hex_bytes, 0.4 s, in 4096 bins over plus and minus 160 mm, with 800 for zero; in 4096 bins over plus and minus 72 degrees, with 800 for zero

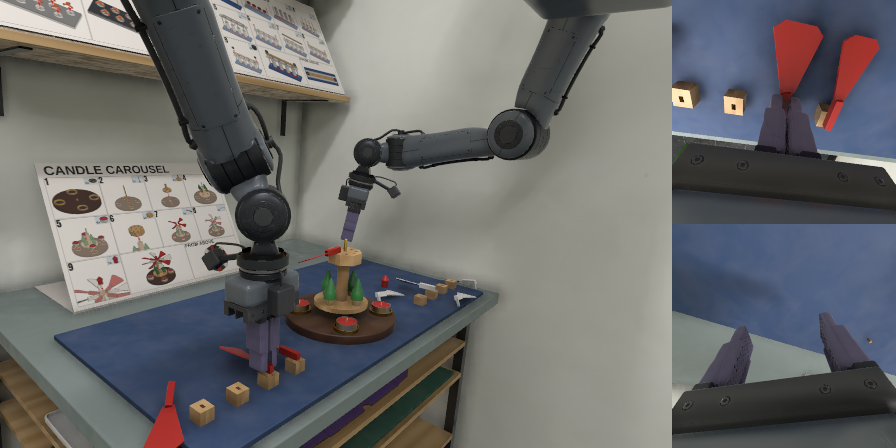R 48 233 1095, -17 98 1, -7 0 -100, 74. L -81 310 565, 4 100 -1, 62 -2 78, 7. Base. Camera 1203, 1 19 98, 100 -7 0

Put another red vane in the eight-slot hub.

8008008008008008003667EF8394FC8007FF816FFF800800800
